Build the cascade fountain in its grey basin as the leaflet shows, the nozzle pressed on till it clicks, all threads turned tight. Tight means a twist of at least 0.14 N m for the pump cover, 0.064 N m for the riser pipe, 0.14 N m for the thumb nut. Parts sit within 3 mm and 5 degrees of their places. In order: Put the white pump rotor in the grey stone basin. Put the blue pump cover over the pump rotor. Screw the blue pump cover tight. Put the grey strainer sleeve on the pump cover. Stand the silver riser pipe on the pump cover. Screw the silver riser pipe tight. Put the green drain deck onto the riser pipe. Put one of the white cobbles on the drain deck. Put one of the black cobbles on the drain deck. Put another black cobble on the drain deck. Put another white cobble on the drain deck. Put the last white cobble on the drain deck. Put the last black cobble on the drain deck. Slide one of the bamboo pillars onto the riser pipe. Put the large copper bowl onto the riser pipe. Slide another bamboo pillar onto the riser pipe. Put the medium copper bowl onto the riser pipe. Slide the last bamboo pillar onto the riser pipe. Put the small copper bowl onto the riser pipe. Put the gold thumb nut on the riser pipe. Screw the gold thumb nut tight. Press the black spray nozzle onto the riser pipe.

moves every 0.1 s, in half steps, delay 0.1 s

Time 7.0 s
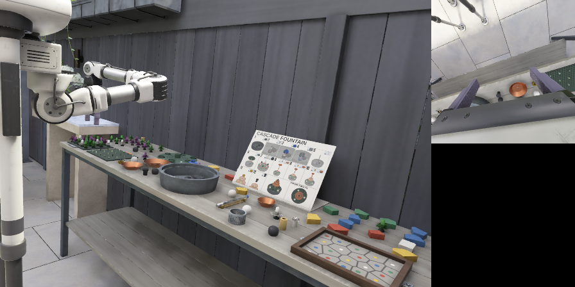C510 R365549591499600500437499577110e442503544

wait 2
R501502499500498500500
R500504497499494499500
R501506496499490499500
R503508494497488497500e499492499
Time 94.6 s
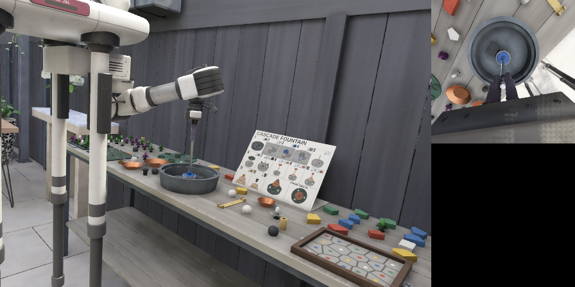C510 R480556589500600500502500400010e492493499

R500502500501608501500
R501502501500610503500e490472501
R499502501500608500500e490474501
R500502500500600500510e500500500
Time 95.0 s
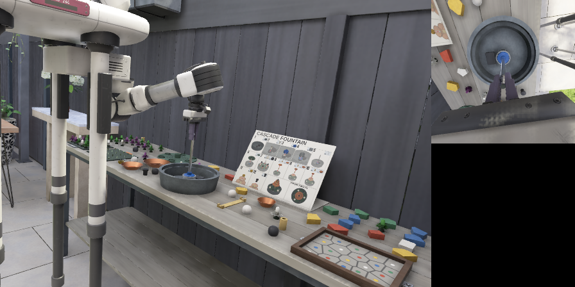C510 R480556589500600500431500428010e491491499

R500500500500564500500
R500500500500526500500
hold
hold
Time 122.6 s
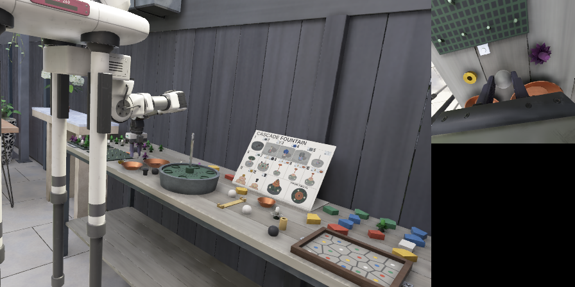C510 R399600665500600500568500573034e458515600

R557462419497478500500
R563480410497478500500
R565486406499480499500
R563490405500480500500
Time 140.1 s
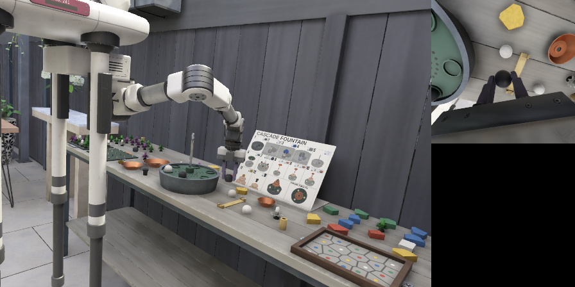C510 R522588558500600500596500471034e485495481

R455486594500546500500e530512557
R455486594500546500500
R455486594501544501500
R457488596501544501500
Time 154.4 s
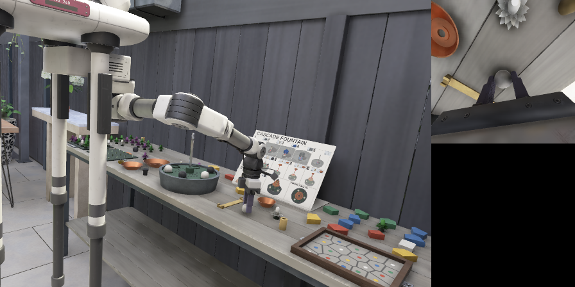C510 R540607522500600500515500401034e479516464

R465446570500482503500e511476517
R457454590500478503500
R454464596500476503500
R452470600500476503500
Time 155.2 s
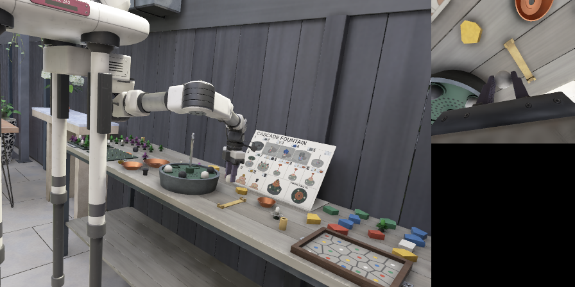C510 R523589558498600498544499410034e487506478

R451472598501476501500
R448474598501476501500
R445478596500476500500
R440484596500476500500
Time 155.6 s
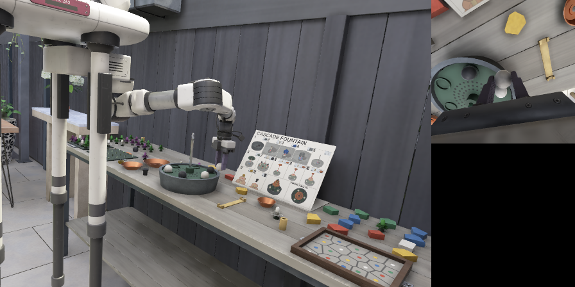C510 R512583579498600498560500420034e493503492

R435492594501476499500
R433498591501476499500
R431504587503476500500
R430512583503478500500
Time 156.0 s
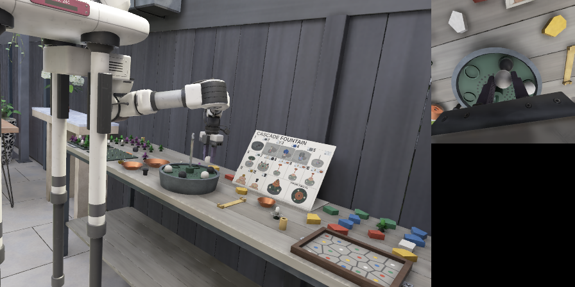C510 R499581598499600498573500431034e497503508

R436520574503480497500
R453526555501486499500e506522558
R471528534503492500500
R489520514
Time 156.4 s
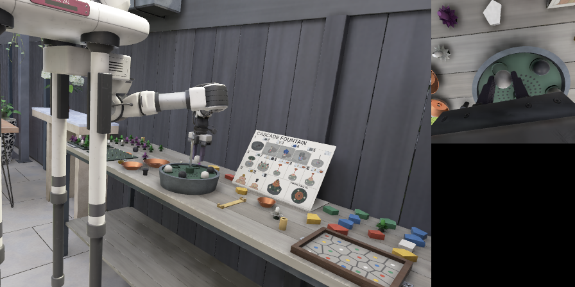C510 R487586612500600499581500441034e499505524

R496506504500498500500
hold
hold
R501500499
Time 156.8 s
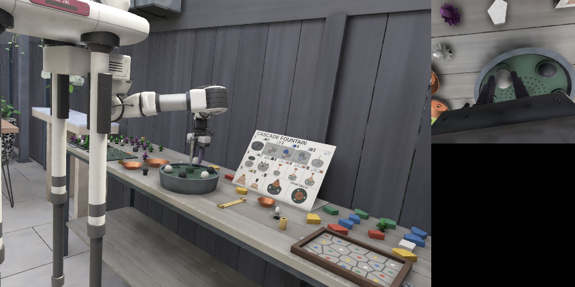C510 R486587613500600500581500442034e500507526

hold
hold
hold
R500512500
R501526499
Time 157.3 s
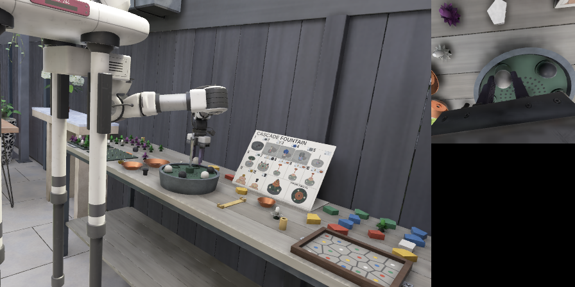C510 R486588613500600500581500442034e500507526

R501530499
R500522500
R499512501
hold
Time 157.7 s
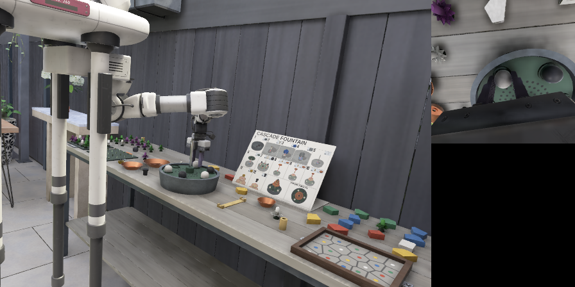C510 R486592613500600500581500442034e500510526

hold
R500502500500500500510
hold
hold
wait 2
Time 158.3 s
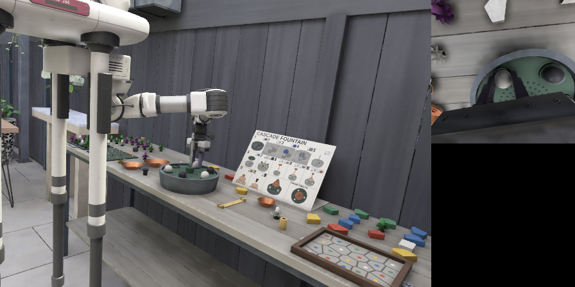C510 R486593613500600500581500442038e500510526

R500500500
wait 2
R500482500
R500462500
R500444500
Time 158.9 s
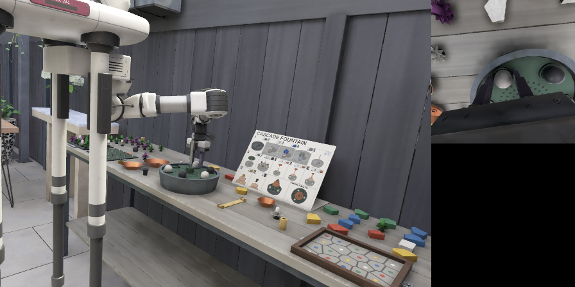C510 R486592613500600500581500442044e500510526

R500436500
R501442499
R500458500
R500478500
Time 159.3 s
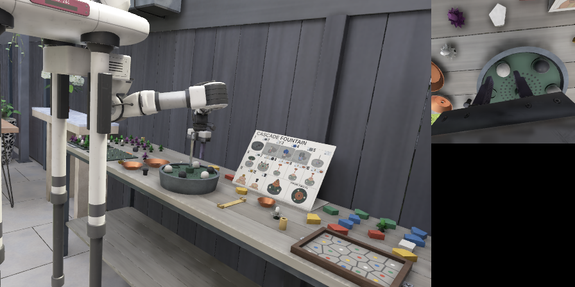C510 R486581613500600500581500442044e499503525

hold
hold
hold
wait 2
B500502500
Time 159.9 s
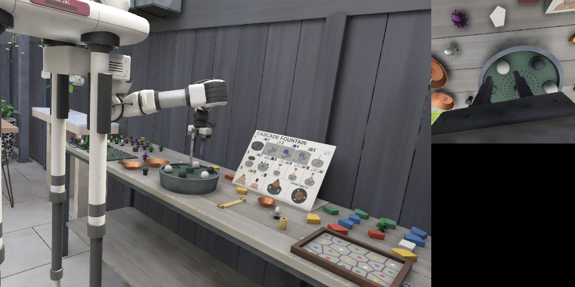C510 R486577613500600500581500442044e498502524

B500505500
B501509500
B502513500
B502518500
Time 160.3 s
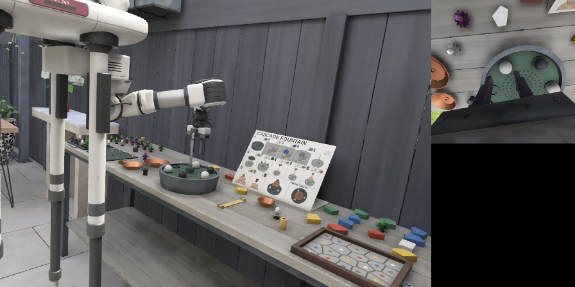C510 R484577615500600500581500442044e497502526

B502521500
B503524500
B503527500
B503531500
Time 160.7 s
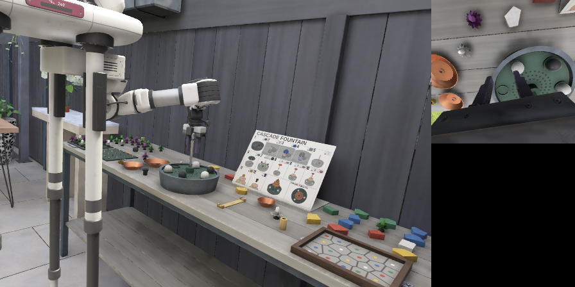C510 R480577621500600500581500442044e492502532

B504534499
B504536499
B504538500
B504540500
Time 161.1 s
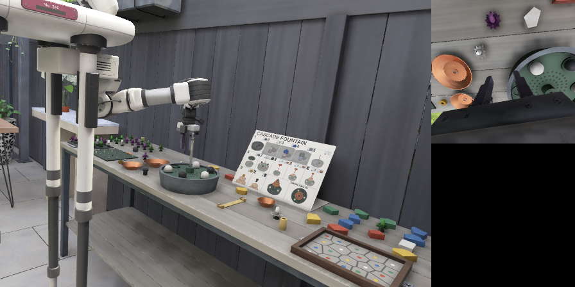C510 R470577633500600500581500442044e483502543

B505542500
B505544500
B505545500
B505546499
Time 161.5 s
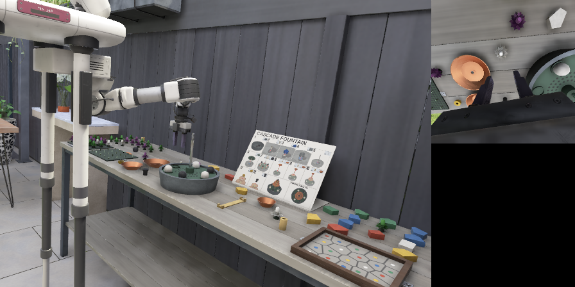C510 R460577645500600500581500442044e472502556

B506546499
B506546500
B505546500
B505546500
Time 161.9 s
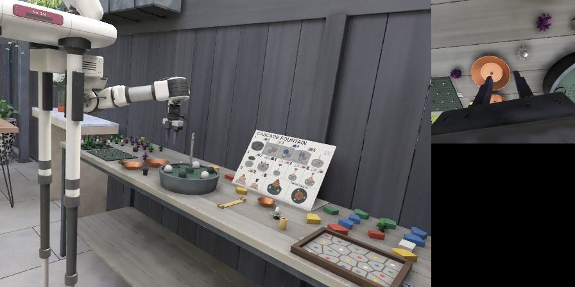C510 R448577660500600500581500442044e460502571

B505545500
B505544500
B505542500
B504540499
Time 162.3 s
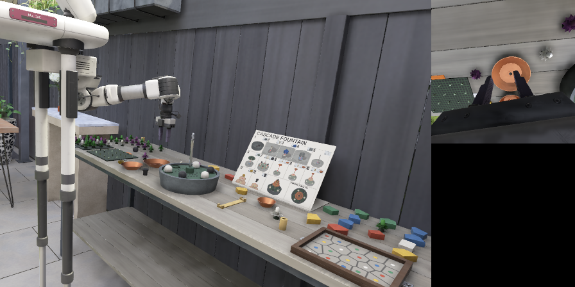C510 R434577676500600500581500442044e448502586

B504538499
B504536500
B504533500
B503530500
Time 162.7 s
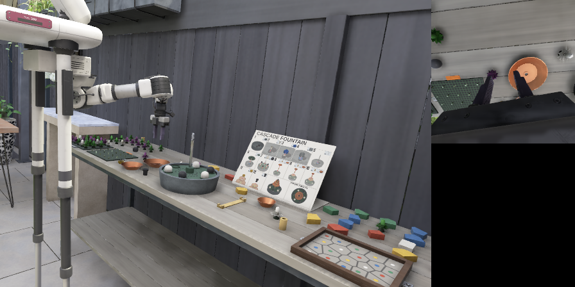C510 R426577687500600500581500441044e438502599

B503527500
B503524500
B503520500
B502516500
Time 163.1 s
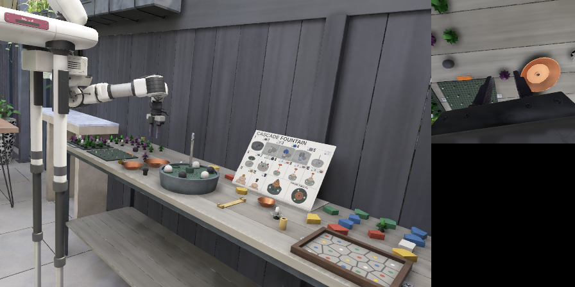C510 R418577696500600500581500441044e430502608

B501513500
B501509500
B500505500
hold
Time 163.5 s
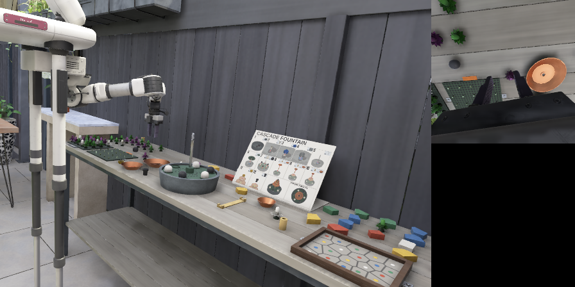C510 R415577701500600500581500441044e427502612

hold
hold
hold
R486506514500496500500
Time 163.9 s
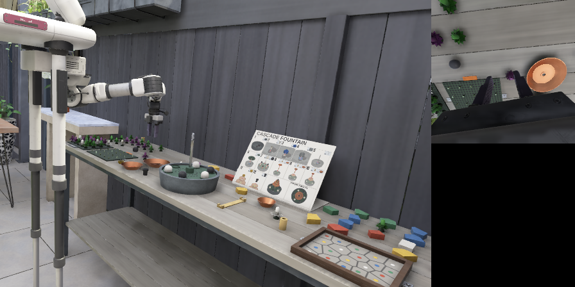C510 R415577701500600500581500441044e426502612

R470512530500490500500
R453522549500486500500
R443530562500482500500
R435534567500480500500
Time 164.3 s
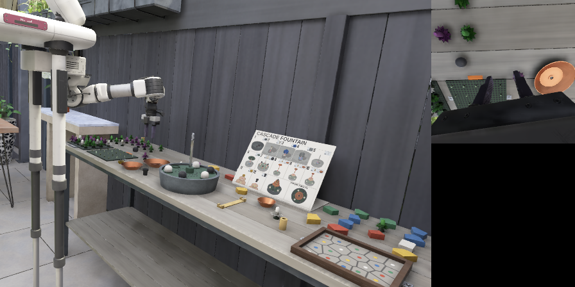C510 R407581708500600500585500448044e427503619

R433536569500478500508
R433536569500478500500
R434536570501478499500
R437540565501480499500
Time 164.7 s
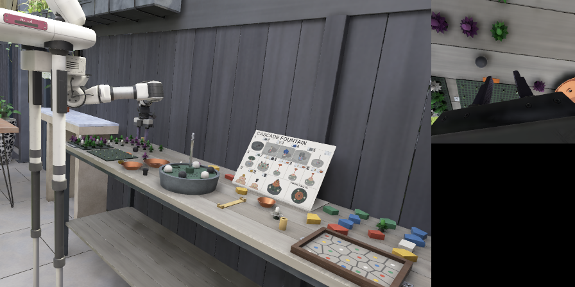C510 R394588723500600499592500462044e424508637

R444542558501482501500
R460542539501488501500
R479536521
R493520507501498499500
